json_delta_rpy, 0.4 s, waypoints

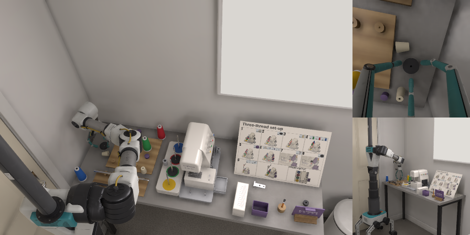R 623 110 786, 0 0 -100, 51 86 0, 62, tips 0 -37 200, 33 18 199, -32 18 199. Base. Camera -418 -512 2281, 63 11 -77, 6 -99 -9

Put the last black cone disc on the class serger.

{"arm": {"position": {"x": -0.1, "y": 1.1, "z": -13.9}, "rotation": {"roll": 0.0, "pitch": -0.3, "yaw": 0.0}, "thumb": {"thumb_x": 0.0, "thumb_y": -0.1, "thumb_z": 0.0}, "index": {"index_x": -0.4, "index_y": -0.2, "index_z": 0.0}, "middle": {"middle_x": 0.0, "middle_y": -0.1, "middle_z": 0.0}}, "base": {"forward": 0.1, "left": -0.1, "turn_left": 0.0}}
